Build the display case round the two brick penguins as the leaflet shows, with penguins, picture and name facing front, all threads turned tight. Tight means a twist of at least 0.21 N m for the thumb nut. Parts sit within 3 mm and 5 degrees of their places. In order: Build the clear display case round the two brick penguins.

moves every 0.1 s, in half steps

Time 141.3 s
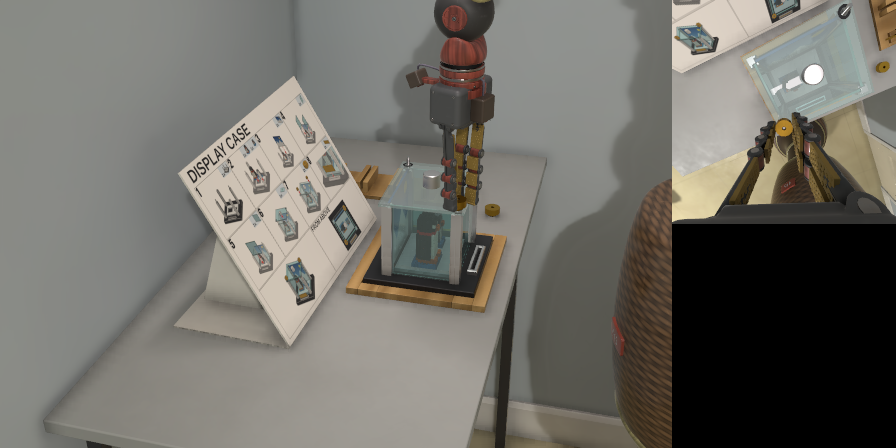C528 R543657564500600500564500577025e601505537

hold
hold
hold
R501498498500542500500
R501498498500584500500
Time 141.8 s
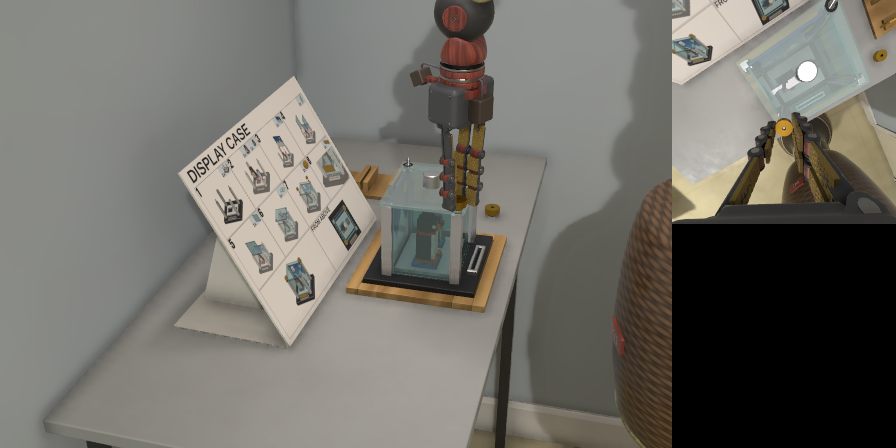C528 R543657564500600500578500563025e601505537

R501498498500602500500
R501498498500604500500
R501498498500604500500
R501498498500604500500
R501498498500604500500
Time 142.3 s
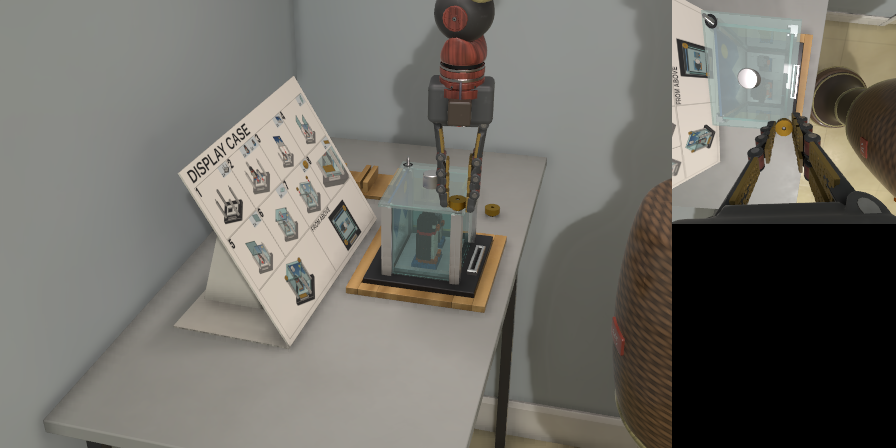C528 R543657564500600500597500474025e601505537

R501498498500604500500
R501498498500604500500
R500498500500604500500
R500498500500604500500
R500498500500604500500
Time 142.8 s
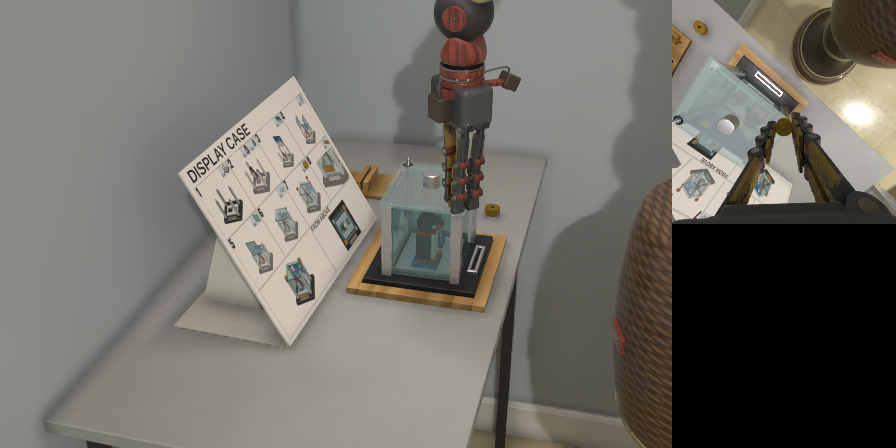C528 R543657564501600500536500407025e600505537

R500498500500604500500
R500498500500604500500
R500498500500604500500
R500498500502604501500
R500498500502604501500
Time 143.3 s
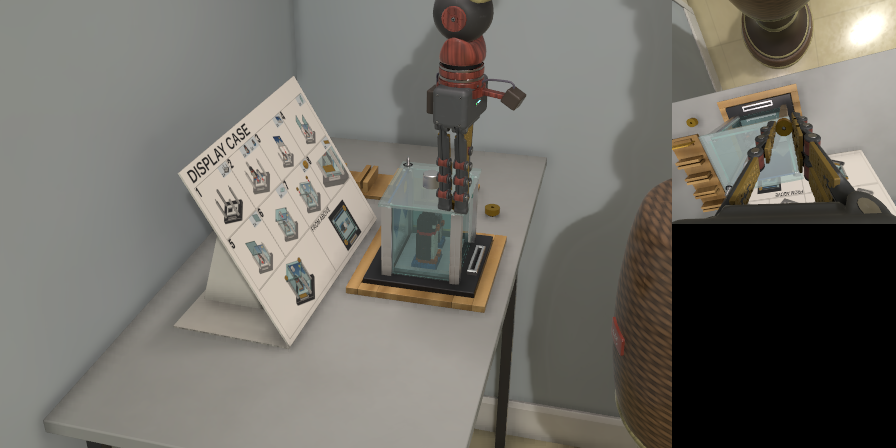C528 R543657564501600500445500416025e600505537

R500498500502604501500
R500498500500604500500
R500498500502602501500
R500498500502590501500
R502498501500578500500
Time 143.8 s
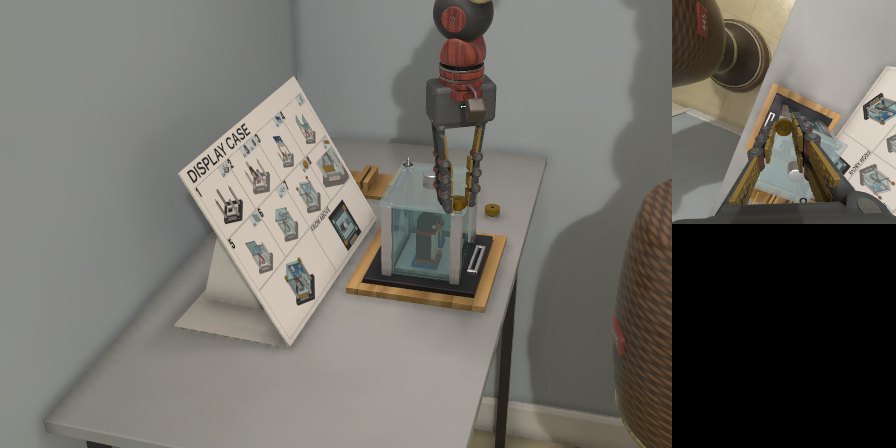C528 R543657564501600500401501489025e600505537

R502498501500564500500
R502498501500552500500
R502498501502544501500
R502498501502536501500
R501498498499520502500
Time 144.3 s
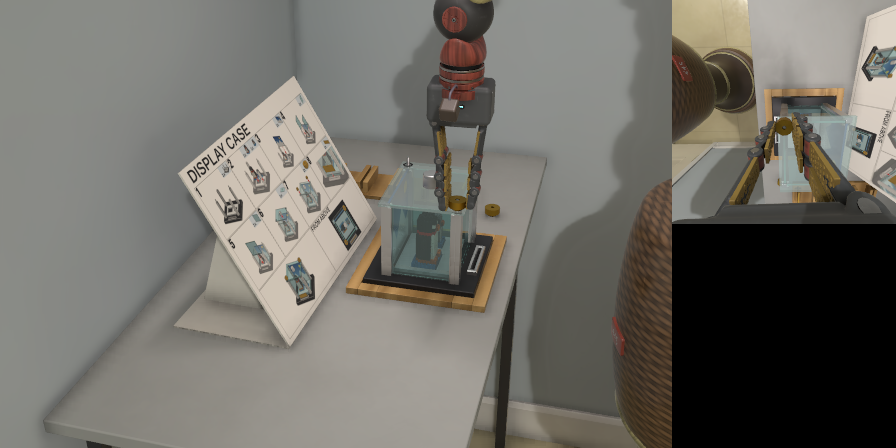C528 R543657564501600500404501528025e600505537

R501498498499508502500
hold
hold
R500496500500512500500
R500496500500522500500
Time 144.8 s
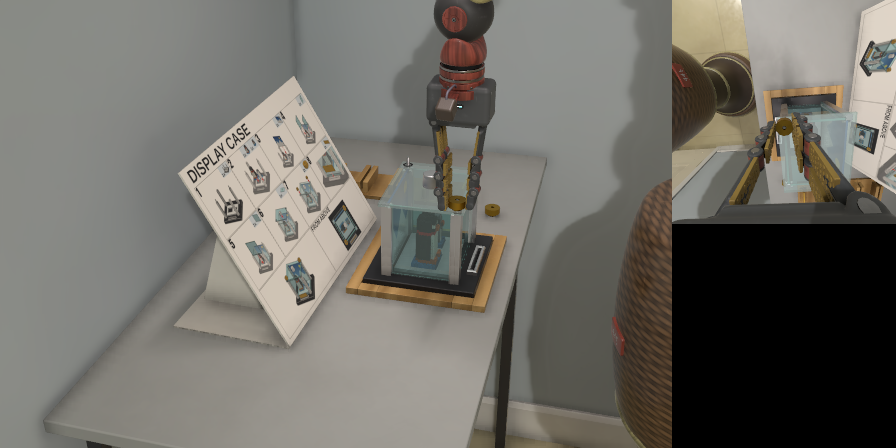C528 R543657564501600500406501535025e600505537

R500496500500518500500
hold
hold
R502496501500512500500
R502496501500520500500
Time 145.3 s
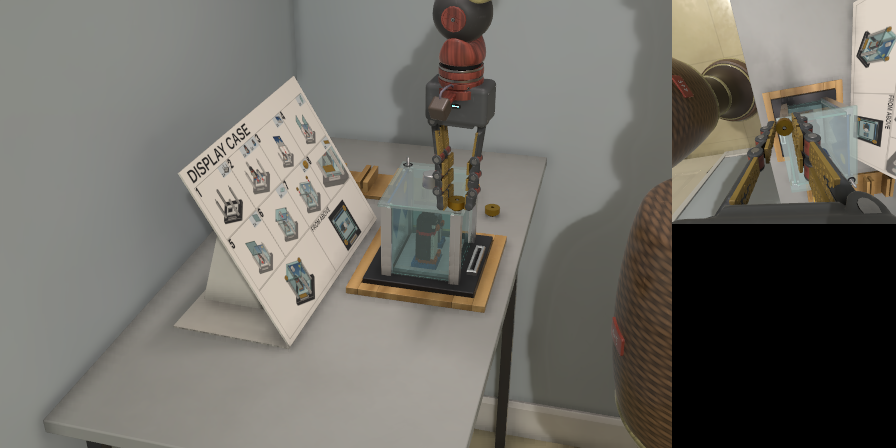C528 R543657564501600500410501544025e600505537

R502498501500518500500
hold
hold
R502498501502512501500
R502498501502520501500
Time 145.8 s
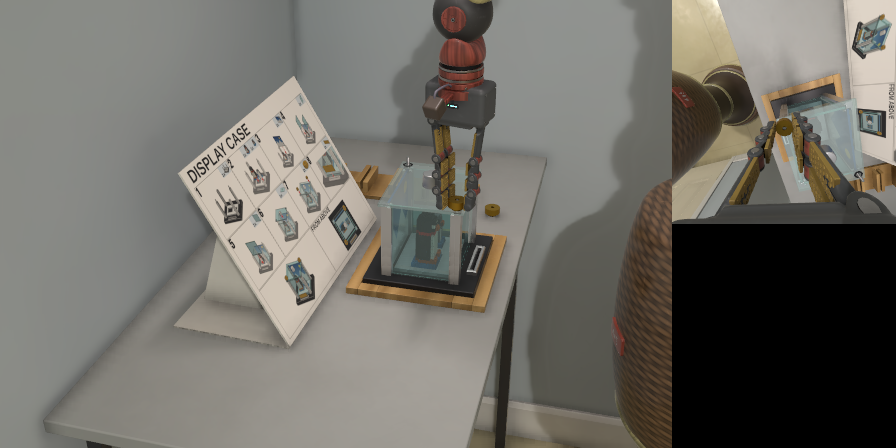C528 R543657563501600500415501553025e600505537

R502498501500516500500
hold
hold
R501496503500512500500
R501496503502522501500
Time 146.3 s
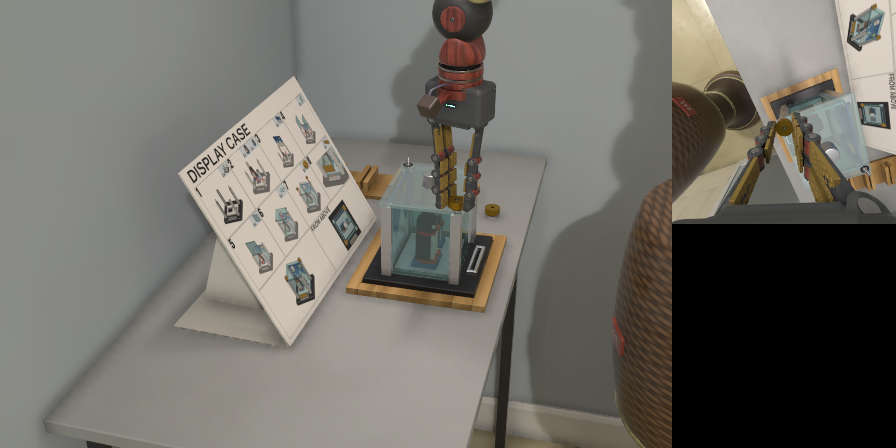C528 R543657563501600499421501561025e600505537

R501496503502518501500
hold
hold
R504496501500512500500
R504496501500522500500
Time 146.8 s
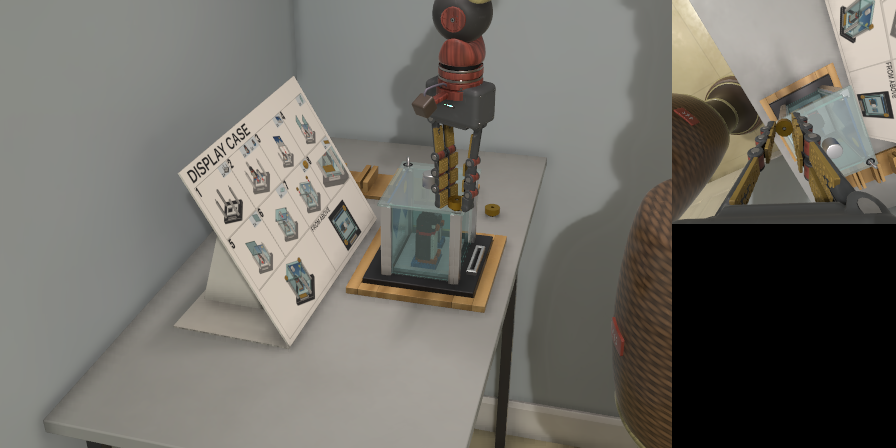C528 R543657563501600500427501569025e600505537

hold
R504498501500506500500
hold
hold
R504498501500512500500
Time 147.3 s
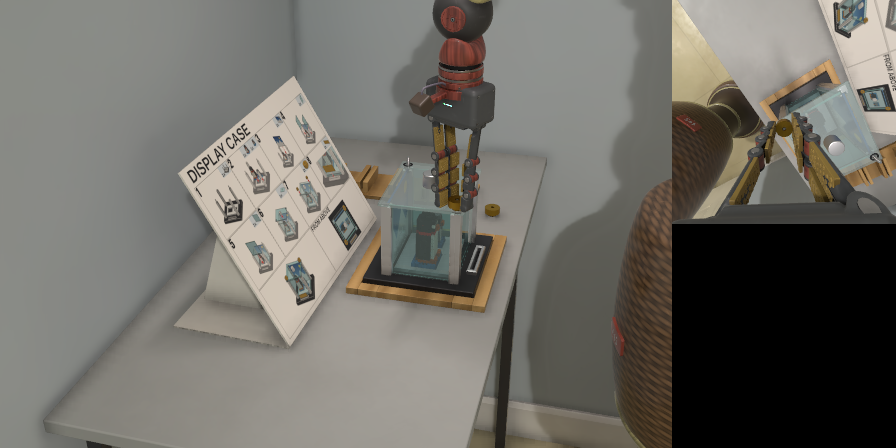C528 R543657563501600500431501572025e600505537

R504498501500522500500
R504498501500518500500
hold
hold
R504498501501502498517
hold
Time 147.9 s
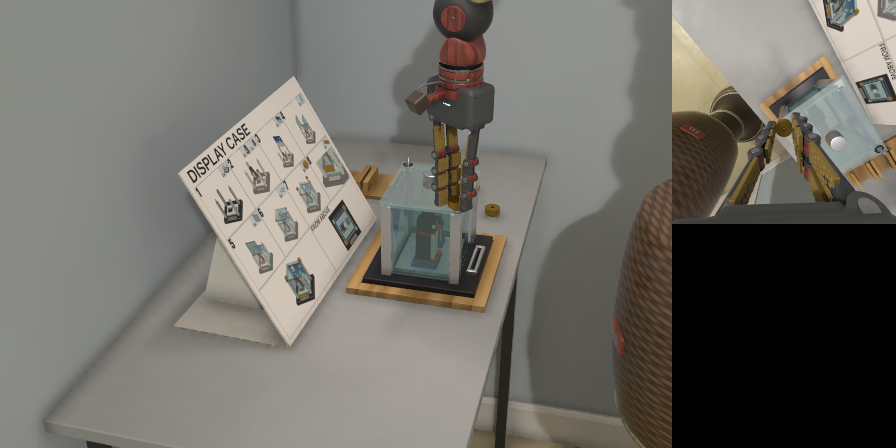C528 R542657564500600499438501578025e600505537

hold
hold
hold
hold
R504496499
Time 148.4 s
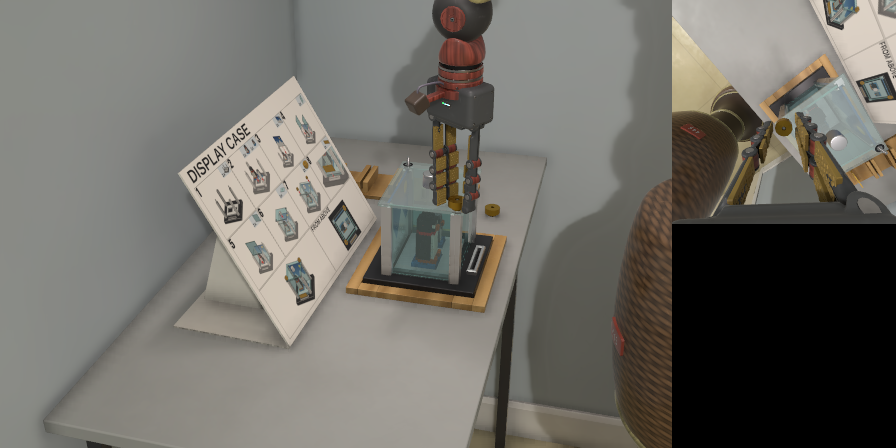C528 R543657564501600500438501579040e600505537

R503496499
hold
hold
R503476499
R504454501502498501508
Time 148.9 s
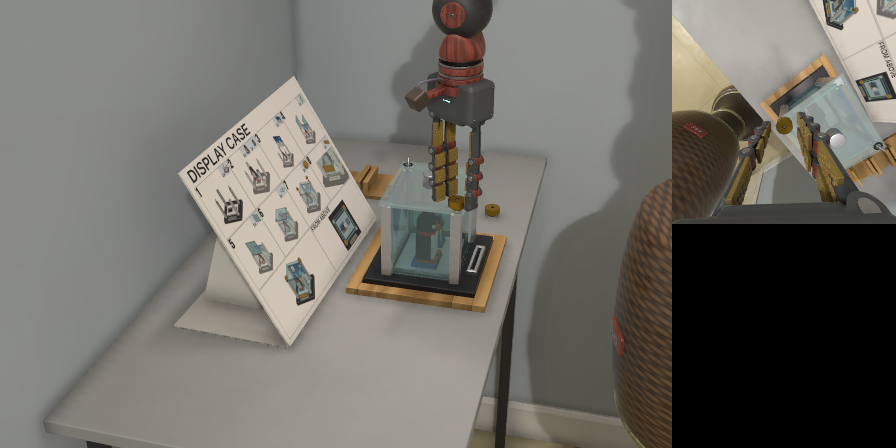C528 R543654564501600500438501579042e601504536

R507440515501486503500
R516444533500472500500
R522466552500458500500
R522490563500448500500
R525504566501444498500
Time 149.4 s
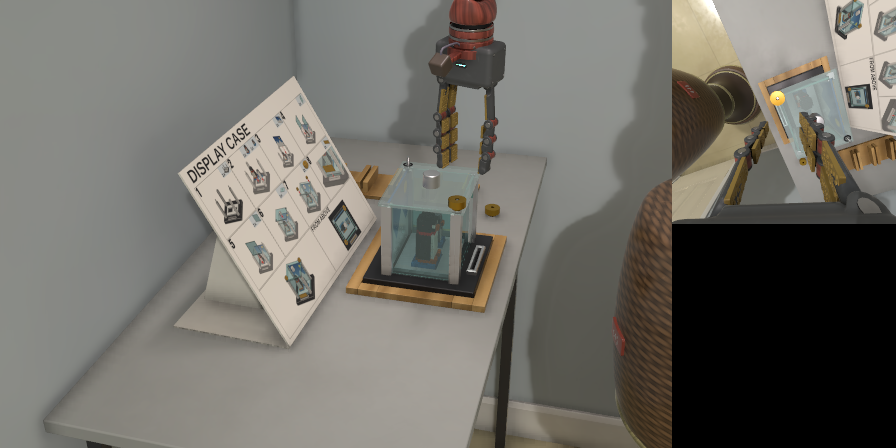C528 R547646575500600500416500554050e609501537

R527504567501444498500
R527502567502444501500
R528502565502444501500
R528504565503444499500
R526504564503444499500
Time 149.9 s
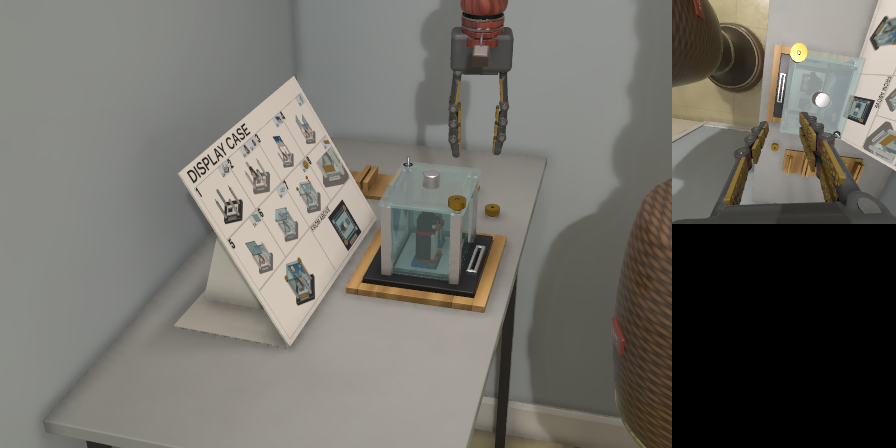C528 R554647593500600500400500506050e608502544

R526504564502444501500
R526502564502444501500
R528502565503444499500
R529502563503444499500
R526502564503444499500
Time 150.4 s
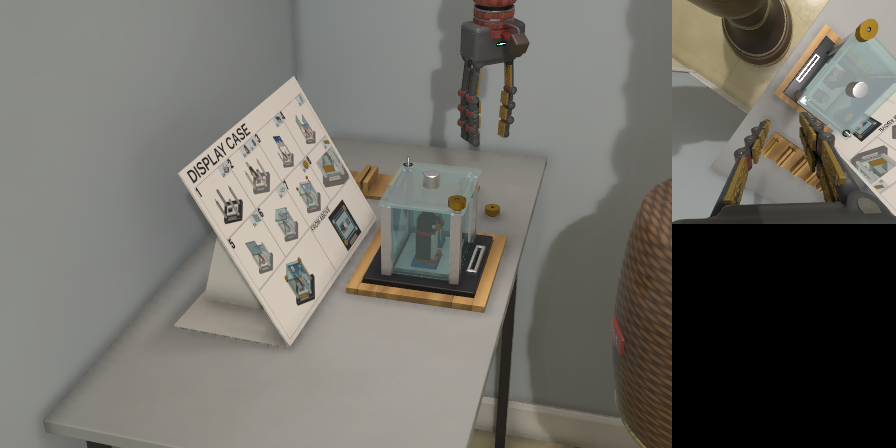C528 R560649610500600500410500456050e608505553

R526502564502444501500
R526506564502444501500
R527514563503446499500
R524544557503450499500
R519576547503458499500
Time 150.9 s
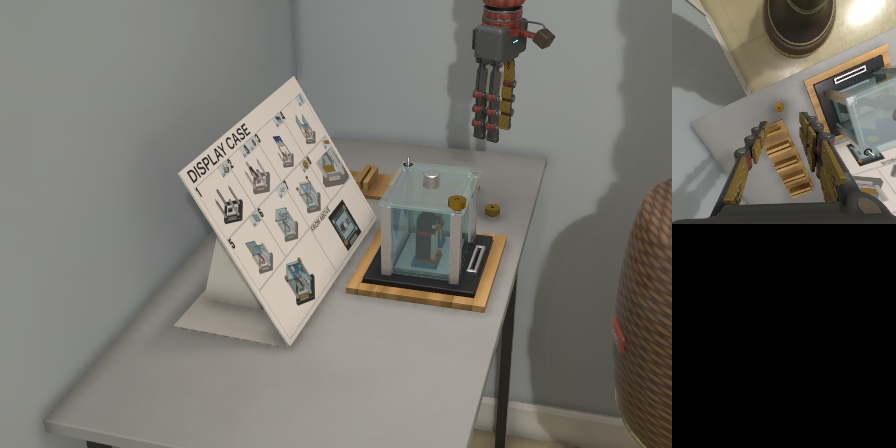C528 R567656627500600499441499420050e607510565

R513600528501474498500
R506606508
R503596497502498501500
R501576496
R501552496
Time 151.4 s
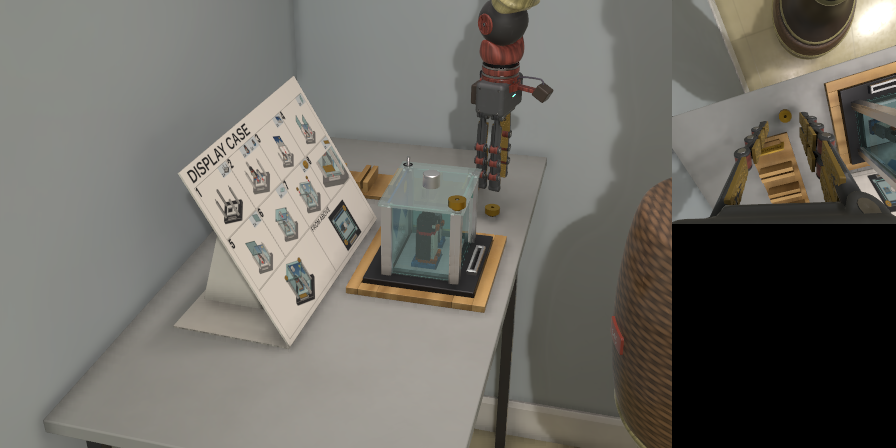C528 R568681630500600499447500415050e600524579

R501534496
R501516496
R501504498
hold
hold
R501512498
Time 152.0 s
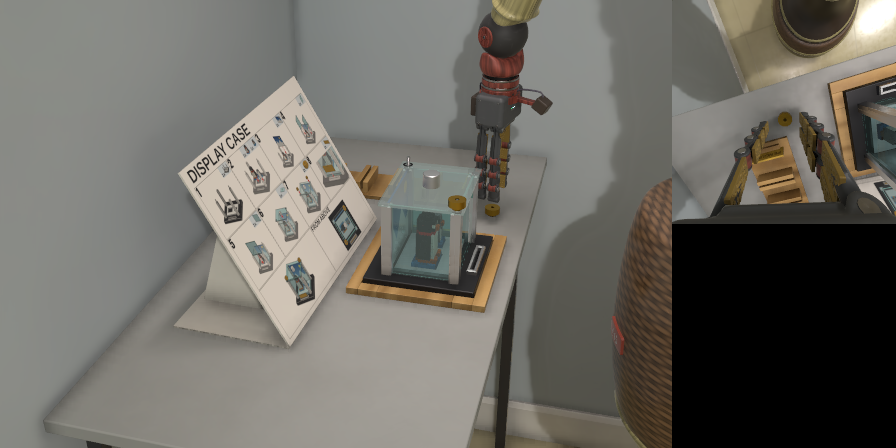C528 R568685630500600500447500415050e598527581

R501526496
R501536496
R501532498502500501468
R501526498
R501518498
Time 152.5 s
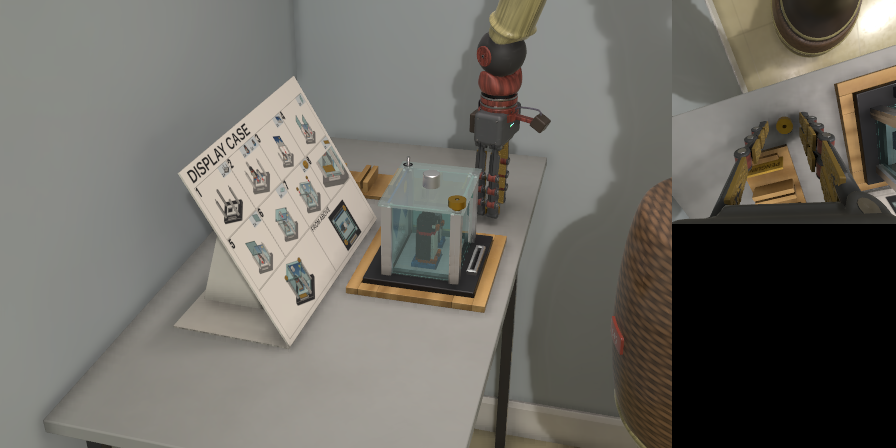C528 R567693629500600500447500415050e596533585

R501508498
hold
hold
hold
hold
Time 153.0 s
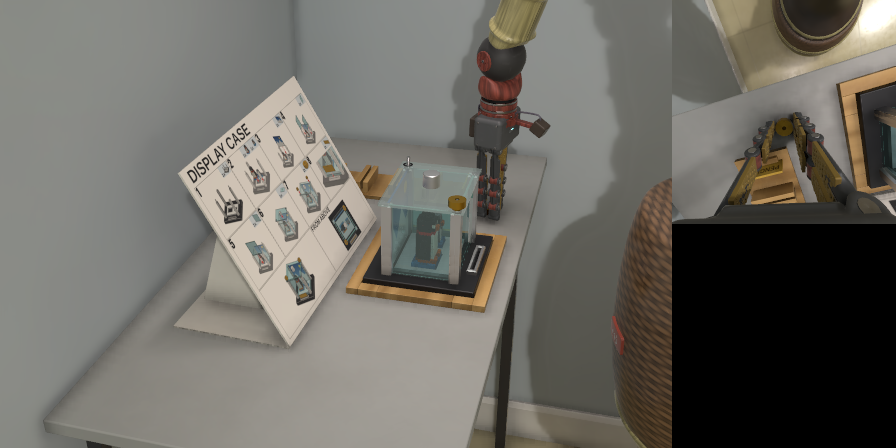C528 R567694629500600500447500415026e595534585

hold
hold
R503476499500500500492
R501450498
R497416497500496500500
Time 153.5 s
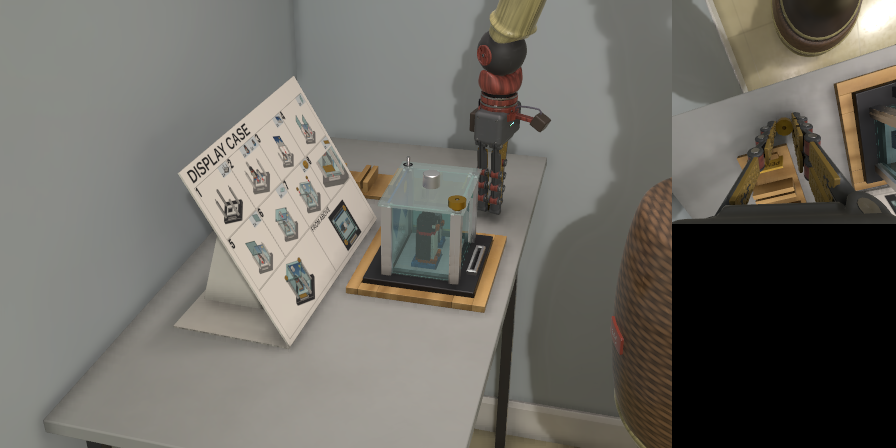C528 R567690630500600500447500415025e597531583

R491396490498490499500
R476386483498478499500
R460388475500466500500
R447406464500456500500
R438424459498448499500
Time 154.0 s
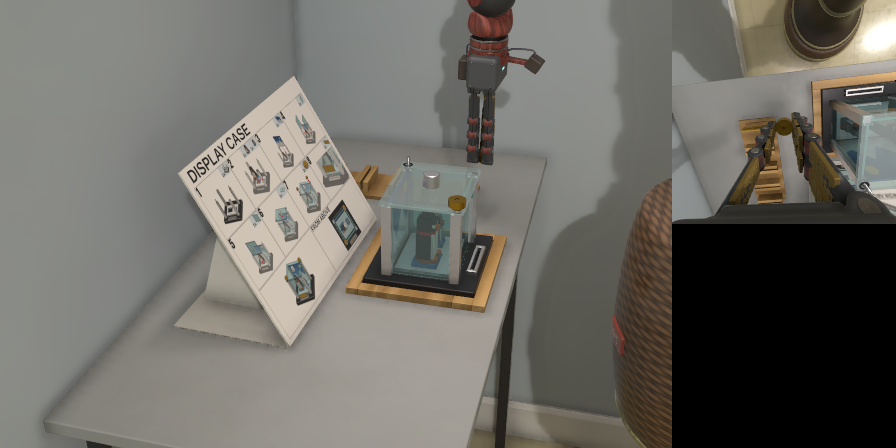C528 R559664625500600501468501405025e601515569

R434438458498442499500
R434440459498442499500
R434444458498444499500
R434444458499444502500
R434444458499442502500
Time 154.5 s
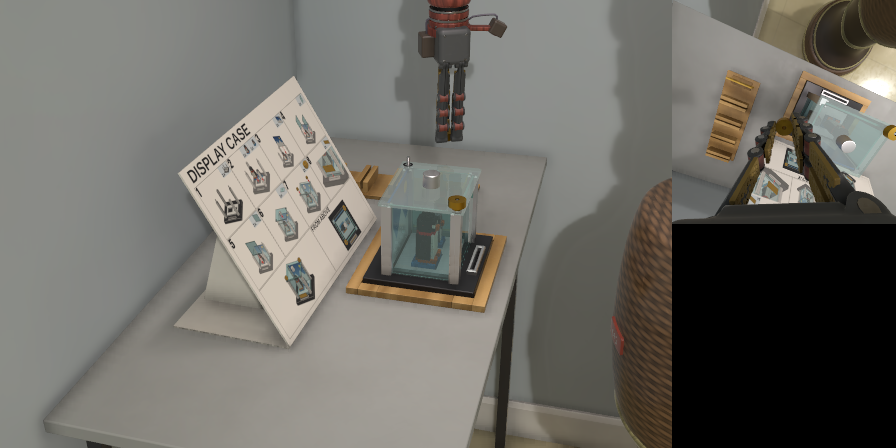C528 R542649614501600500519500402025e597510559

R436444458499444502500
R440456460498448499500
R447476464500454500500
R468510478500470500500
R489538490499488502500
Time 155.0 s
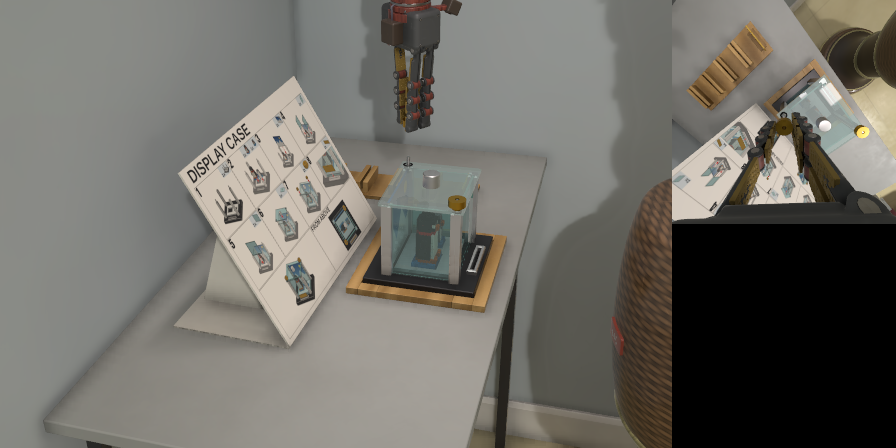C528 R527642605501600500558500419025e593509554

R501542498
R503526499
R503516499
R503512497
R501506496
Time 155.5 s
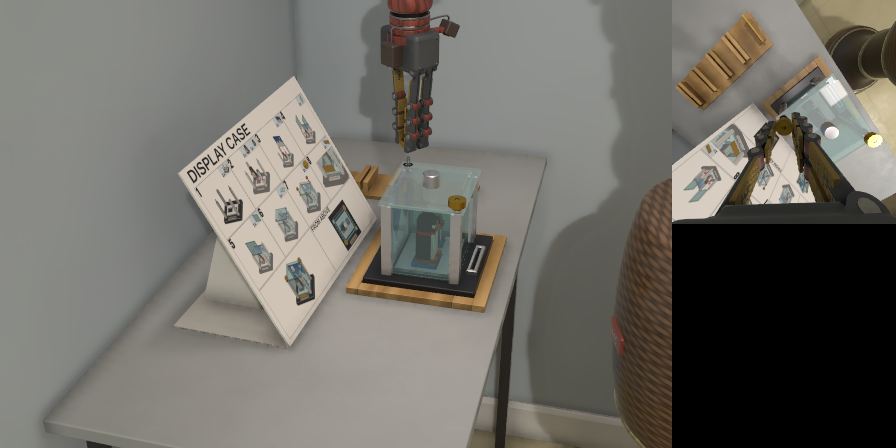C528 R527650605500600500559500419025e590512556

R501500498
hold
hold
hold
R503500499
R503504499
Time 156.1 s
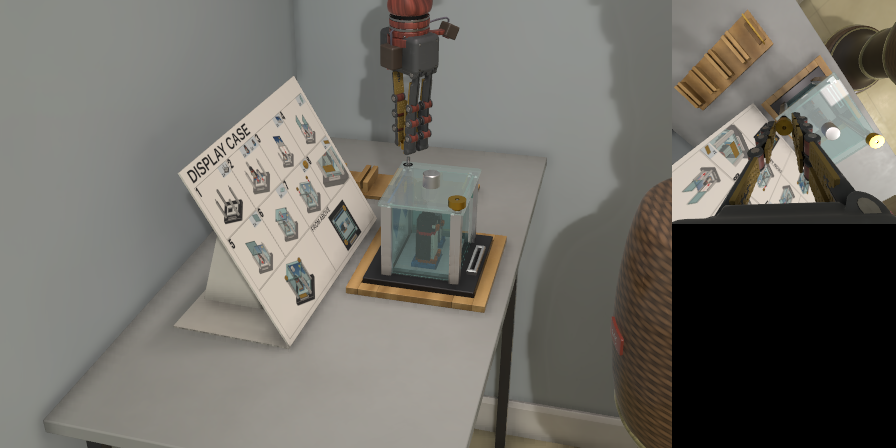C528 R527651605500600500559500419025e590513557

R503506499
R501506498
R501506496
R501506496
R503506499
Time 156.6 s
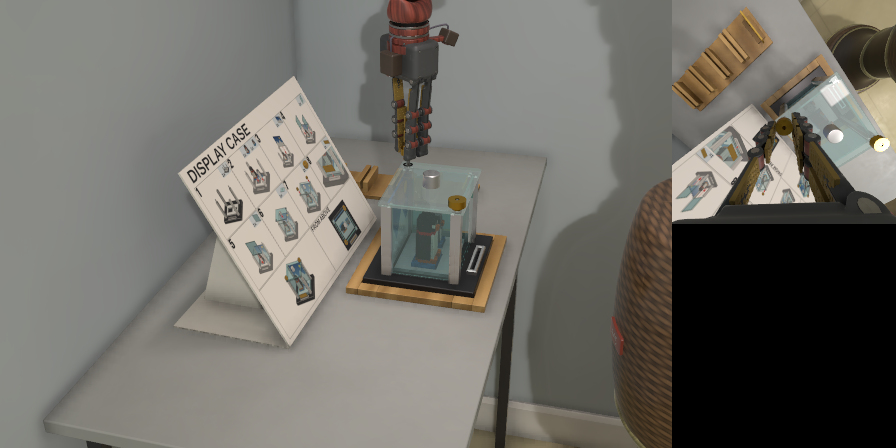C528 R527654605500600500559500419025e589514557

R503506499
R503506499
R503506499
R503506499
R503506499
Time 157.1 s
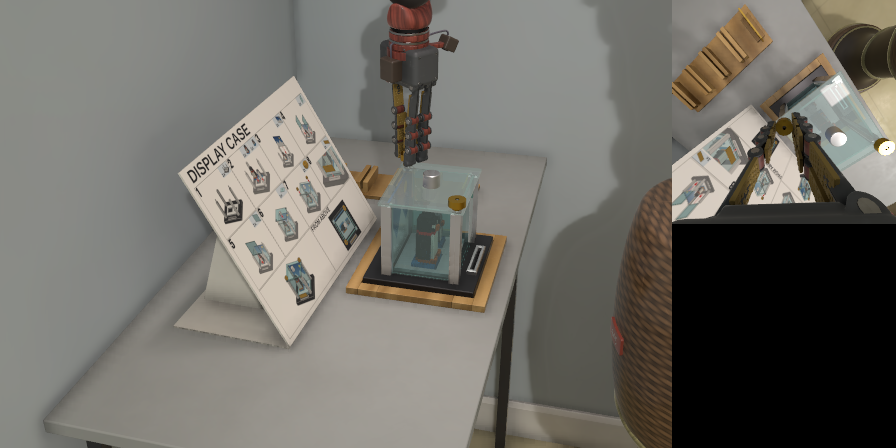C528 R527656605500600500559500419025e588515558

R503496499
hold
hold
hold
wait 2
R503496499500540500500
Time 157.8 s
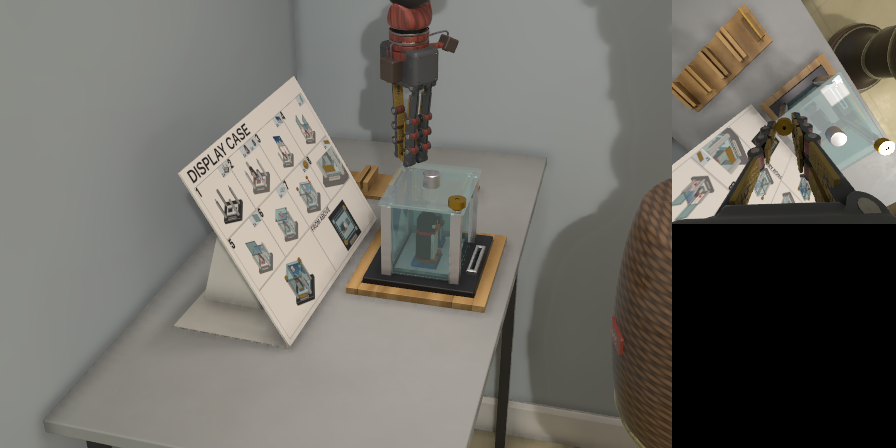C528 R527656605500600500559500419025e588515558

R503496499500584500500
R503496499500604500500
R503496499500604500500
R503496499500604500500
R503496497500604500500
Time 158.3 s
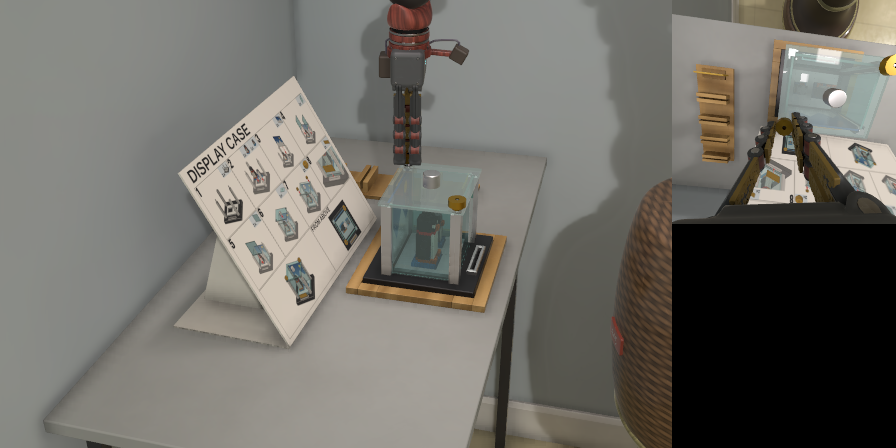C528 R527656606500600500477500403025e588515558

R503496497500604500500
R503496497500604500500
R501496496500604500500
R501496496500604500500
R501496498500604500500
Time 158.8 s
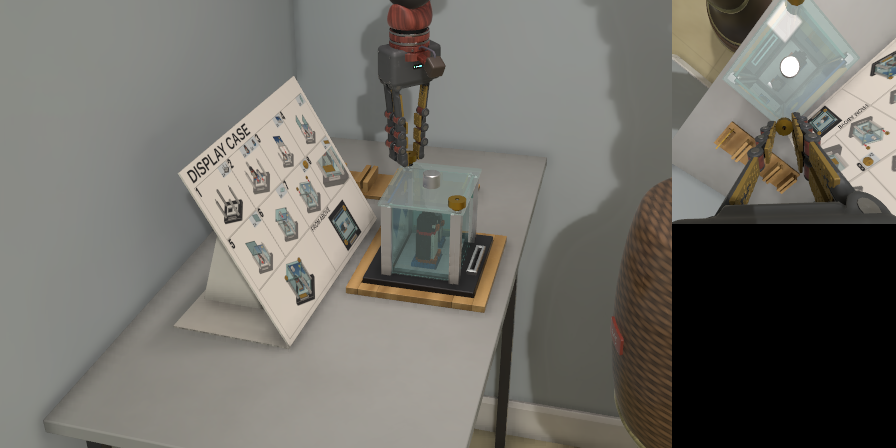C528 R527656606501600500408500462025e588515558

R501496498500604500500
R501496498500604500500
R501496498500604500500
R501496498500606500500
R501496498500606500500
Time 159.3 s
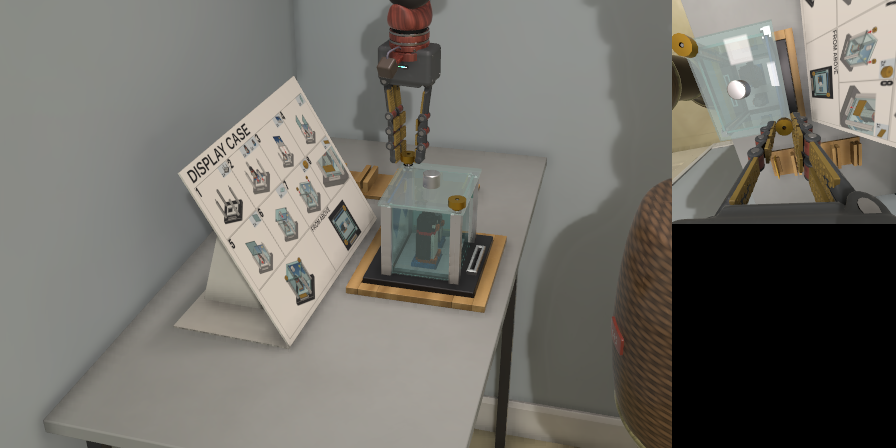C528 R527656605501600500415501553025e587515558

R501496498500604500500
R501496498500604500500
R501496498502604501500
R500496500502604501500
R500496500500604500500
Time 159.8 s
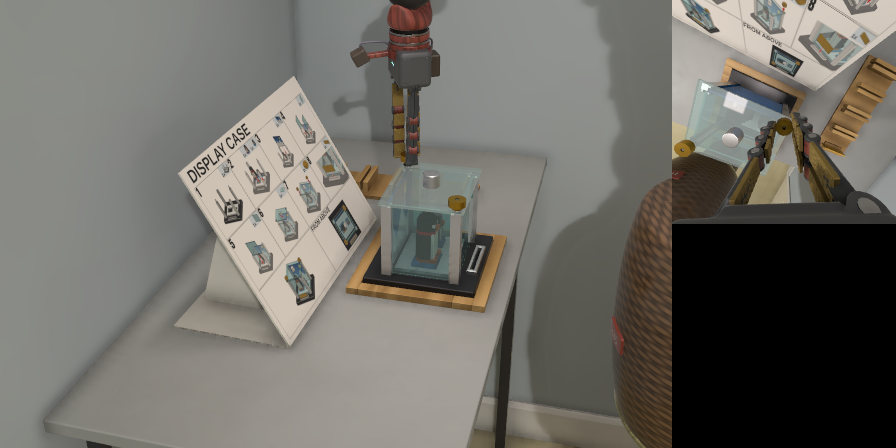C528 R527656605501600500493500600025e587515558

R500496500500598500514
R500496500502562501500
R500496500502524501500
hold
hold
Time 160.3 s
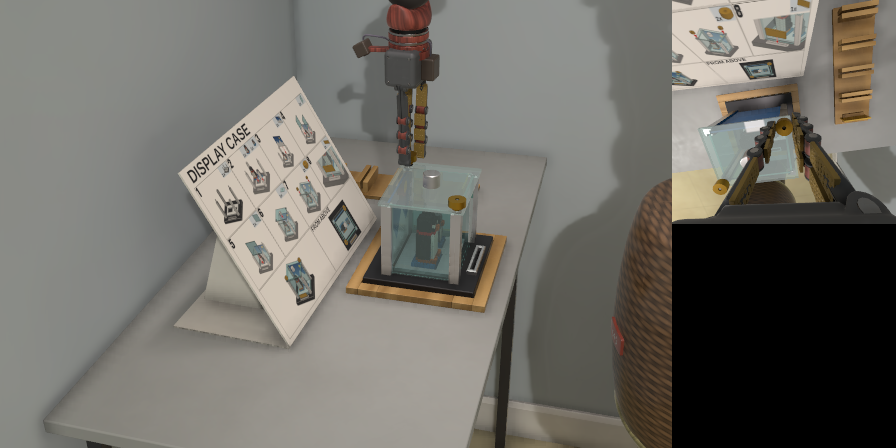C528 R527656605501600500539500592029e587515558

hold
hold
hold
hold
hold
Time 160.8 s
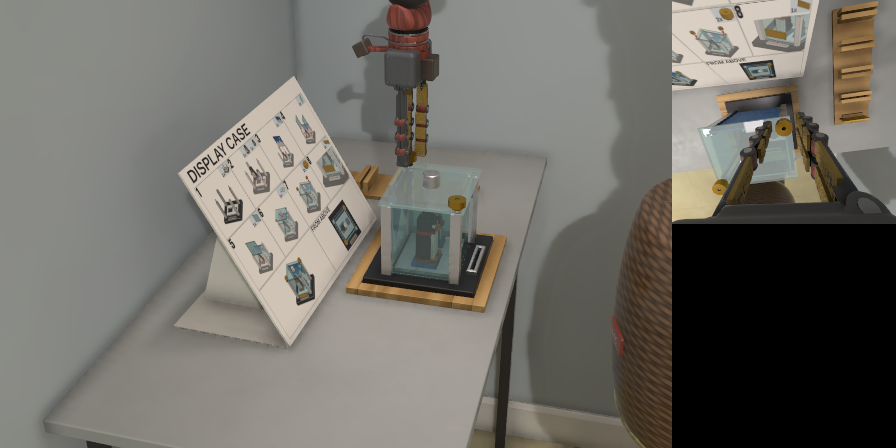C528 R527656605501600500539500592039e587515558

R503498499500454500500
R503496499500410500500
R503496497500388500500
R503496497499386502500
R503498497500386500500
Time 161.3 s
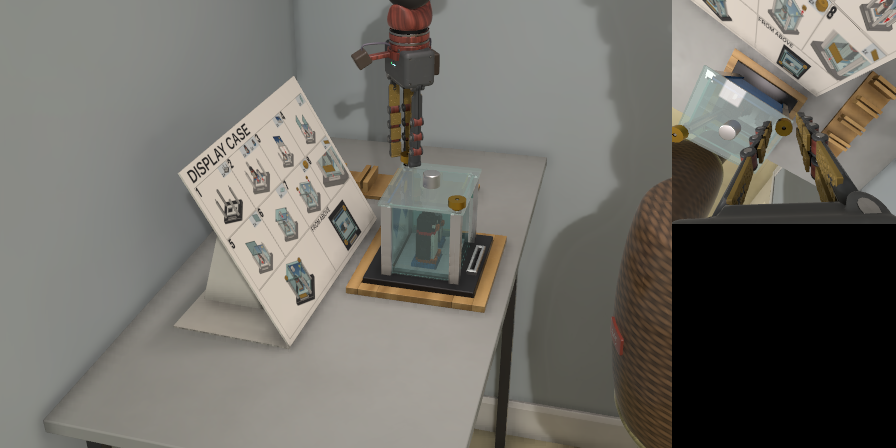C528 R527656605500600500458500591039e588515558

R503496499500388500500
R501496498500388500500
R501496498500388500500
R501496498500386500500
R503496499500386500500
